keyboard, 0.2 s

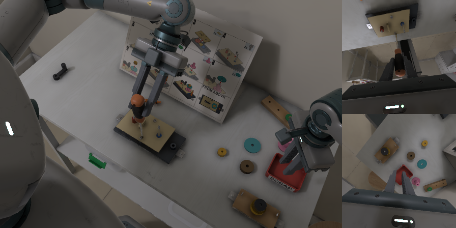R 319 721 301, 0 100 0, -9 0 100, 20. L -63 656 429, -36 74 -57, 83 -2 -55, 33. Base. Camera 850, 2 85 53, 100 -3 0

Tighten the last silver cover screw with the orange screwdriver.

L> s1 e3 x10
